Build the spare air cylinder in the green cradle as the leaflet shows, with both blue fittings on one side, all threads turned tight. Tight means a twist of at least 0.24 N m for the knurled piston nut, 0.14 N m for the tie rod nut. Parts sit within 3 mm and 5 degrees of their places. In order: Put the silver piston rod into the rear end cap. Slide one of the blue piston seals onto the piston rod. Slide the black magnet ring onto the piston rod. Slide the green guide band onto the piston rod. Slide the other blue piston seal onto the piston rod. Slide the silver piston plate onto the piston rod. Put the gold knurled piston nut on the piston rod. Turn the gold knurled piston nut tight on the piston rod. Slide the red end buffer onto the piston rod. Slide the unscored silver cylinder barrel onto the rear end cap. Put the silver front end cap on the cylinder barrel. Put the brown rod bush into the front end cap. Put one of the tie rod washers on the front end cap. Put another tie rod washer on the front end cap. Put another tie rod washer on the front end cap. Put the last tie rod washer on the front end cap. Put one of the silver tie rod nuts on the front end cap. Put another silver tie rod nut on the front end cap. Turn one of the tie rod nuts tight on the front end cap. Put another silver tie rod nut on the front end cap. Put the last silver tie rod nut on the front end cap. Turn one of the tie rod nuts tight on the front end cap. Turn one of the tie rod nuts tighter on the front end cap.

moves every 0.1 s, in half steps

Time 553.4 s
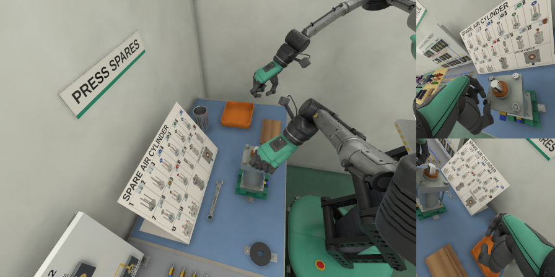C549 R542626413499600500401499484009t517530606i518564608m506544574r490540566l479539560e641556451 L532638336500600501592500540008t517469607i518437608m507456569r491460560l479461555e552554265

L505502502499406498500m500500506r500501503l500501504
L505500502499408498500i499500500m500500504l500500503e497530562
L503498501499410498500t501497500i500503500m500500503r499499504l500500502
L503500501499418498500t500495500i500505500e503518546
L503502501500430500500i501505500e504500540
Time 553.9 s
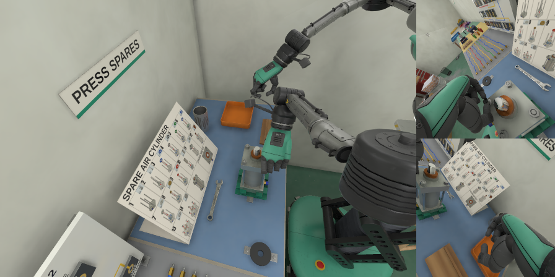C549 R542626413499600500401499484009t517530606i518564608m506544574r490540566l479539560e641556451 L533638336501600501533499595003t517466607i518439608m507457574r490460565l478461559e552562281

L502500499498458501500t500499500
Lt501499498i501503498m500500499
L500500500500498500500t502495496i501506496m500500497r500500497l501500497
Lt501492495i501508495
Lm500500497r500500497
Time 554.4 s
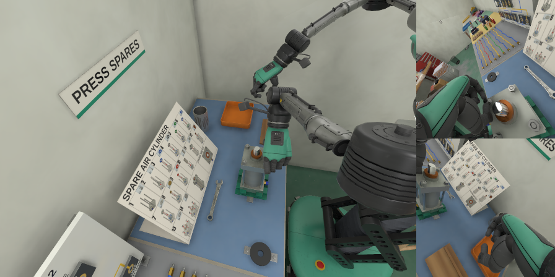C549 R542626413499600500401499484009t517530606i518564608m506544574r490540566l479539560e641556451 L533638336500600500520500598002t517466605i518441607m507456572r490460563l479461557e552561284

Lt501491497i501509496m500500497r500500497l501500498
Lm500500497l501500498
L499498498500510500500m500500497r500500497l500500498
L499500498500526500500i502509495m500500497r500499497l500500498
L497500499500548500500
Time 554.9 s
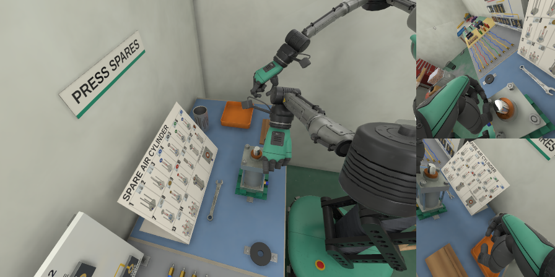C549 R542626413499600500401499484009t517530606i518564608m506544574r490540566l479539560e641556451 L533638336500600500534500594002t517465606i518441608m507456567r490460559l479461554e552561283

L497500499500572500500m500500497r500499498l500499498
L496500497500586500500e499468458
L496500500500592500500
L496500500500592500500t502492496m500499498r500499499l500499499e504466442
L496500502500590500500
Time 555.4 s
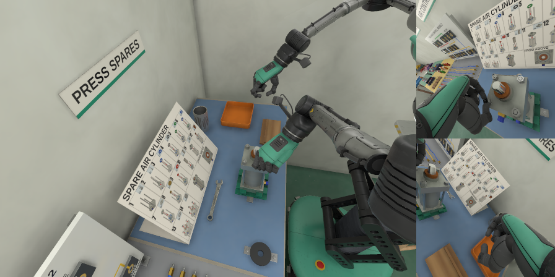C549 R542626413499600500401499484009t517530606i518564608m506544574r490540566l479539560e641557451 L533638336500600500592499539002t517465606i518441608m507456563r490459557l478459552e552553271

L496500502500590500500
L496500504500590500500r499499499l500499499e513482428
L497498504501586502500
L498498505501580502500
L498500505500558500500t502496498i501505498e513510446
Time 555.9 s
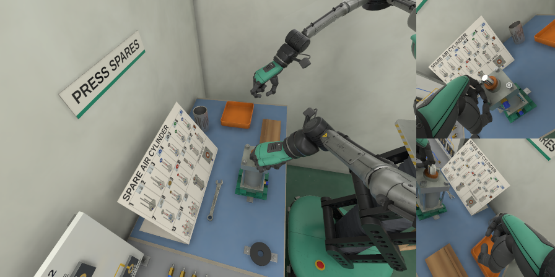C549 R542626413499600500401499484009t517530606i518564608m506544574r490540566l479539560e641556451 L532638336500600500593500462002t516466606i519441608m507455563r490458556l478458551e556549252

L499500503500526500500t500499500i500500501r501500500l500501500
L502498504500496500500t500501500i500499500
L502500504500474500500t500502500i500498500
L501502502499450498500t500503500i500498499
L502502499499426498500i499497499
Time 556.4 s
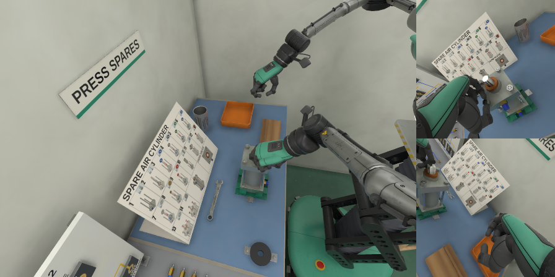C549 R542626413499600500401499484009t517530606i518564608m506544574r490540566l479539560e641556451 L532638336500600500598500482007t516469606i518439608m507455563r491458556l478459551e555552252

L502500499500412500500m500500501r500501501l501500501e480516572
L504500498500408500500t501500500m500501505r499500503
L504500500499406498500m500500506r499501504l501501505e487522573
L504500500499406498500m500500506r500501507l500501504
L504500500497408499500m499500506l501502504e496530567
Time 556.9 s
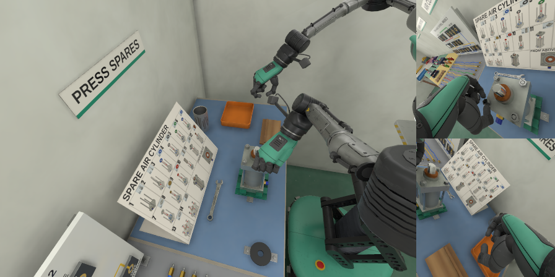C549 R542626413499600500401499484009t517530606i518564608m506544574r490540566l479539560e641557451 L532638336500600501578499562008t517469606i518437607m507456570r490459562l478460555e551558271

L504498500499408498500m499501505r500501504l501502503
L504500500499412498500t500495500i500505500r500500503l501501504e503514555
L503500501499420498500m500500502l500500503e504502549
L501498502498442501500
L503500501500474500500t501501499i500500499
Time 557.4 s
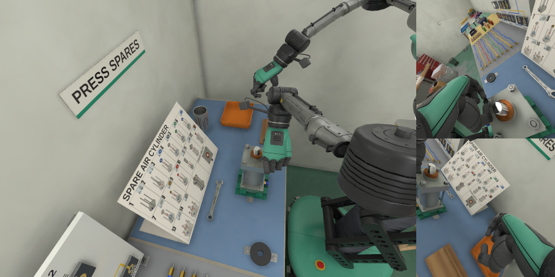C549 R542626413499600500401499484009t517530606i518564608m506544574r490540566l479539560e641556451 L533638336500600500521500598002t517466607i518440608m506457574r490460566l479461560e552562283

L500500500500504500500t502498498i501503498m500500499r500500499l500499499
L499500498500526500500t501495496i501507496m500500497r500500497l501500497
L499500498500550500500t501493496i502508496l501500497
L497500499500572500500t501492497i502509497m500500497r500500497l501500497e498472470
L497498499500586500500i501509496m500500497r500500497l501500497
